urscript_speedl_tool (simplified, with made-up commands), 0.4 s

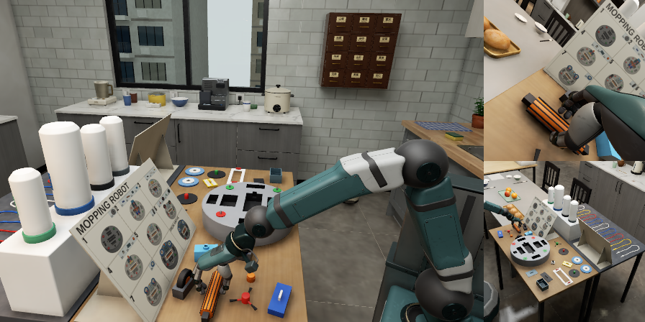R -63 602 608, 0 100 0, -99 0 15, 36, tips 15 21 124, 24 73 126, 7 73 125. Base. Camera 1495, 1 37 93, 100 -2 0

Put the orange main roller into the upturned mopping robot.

speedl(in_tool([0.000, 0.000, 0.009, 0.00, 0.00, 0.00]), a=5)
rq_move(213)
set_thumb([0.000, 0.014, 0.000])
set_index([-0.002, -0.015, 0.000])
set_middle([0.000, -0.012, 0.000])
set_base([0.000, 0.000, 0.000])
